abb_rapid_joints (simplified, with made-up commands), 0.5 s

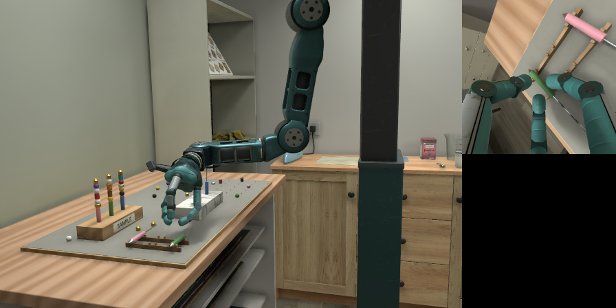R joints -20 2 86 82 -71 91, 362 315 79, -2 67 -74, 2 -74 -67, 23, tips 0 -20 152, 17 10 153, -17 10 152. Torso joints 813. Base. Camera -109 1277 405, 31 -94 -16, -95 -31 -3
MoveAbsJ [-20.5,2.0,86.1,82.2,-71.1,90.6], v10, fine, tool0;
g_MoveTo 22.6;
Set_thumb [0.0,-19.7,152.3];
Set_index [16.9,9.8,152.8];
Set_middle [-17.0,9.8,152.4];
Set_torso [812.5];
Set_base [0.0,0.0,0.0];

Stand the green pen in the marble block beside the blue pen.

MoveAbsJ [-23.0,0.9,84.7,83.1,-67.8,88.4], v40, fine, tool0;
g_MoveTo 22.2;
Set_thumb [0.0,-18.9,152.3];
Set_index [16.2,9.4,152.8];
Set_middle [-17.7,9.9,152.4];
